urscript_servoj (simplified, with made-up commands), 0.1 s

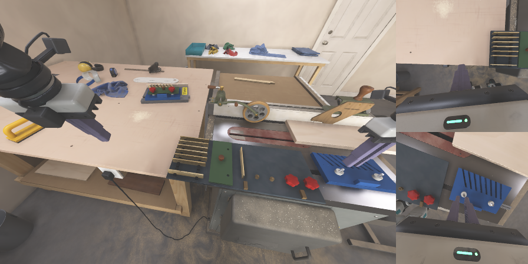R joints 67 84 -57 98 88 -100 12, 392 -500 1010, 0 -1 -100, 3 -100 1, 15. L joints 98 64 -70 127 93 -101 63, 408 260 1113, 31 0 -95, 0 -100 0, 0. Torso joints 402. Base. Head 0 44. Camera 152 0 1375, 72 0 -69, 0 -100 0
right: servoj([1.1611, 1.4603, -0.9918, 1.7088, 1.5431, -1.7516, 0.2059])
right: rq_move(226)
left: servoj([1.7060, 1.1174, -1.2186, 2.2143, 1.6240, -1.7685, 1.0927])
left: rq_move(255)
set_torso([0.402])
set_base([0.000, 0.000, 0.0000])
set_head([-0.0007, 0.7672])

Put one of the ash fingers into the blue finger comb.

right: servoj([1.1899, 1.3699, -1.0046, 1.8284, 1.5476, -1.7779, 0.4511])
left: servoj([1.7055, 1.1189, -1.2184, 2.2153, 1.6237, -1.7671, 1.0922])
left: rq_move(254)
set_base([0.000, 0.000, -0.0001])
set_head([0.0009, 0.7669])
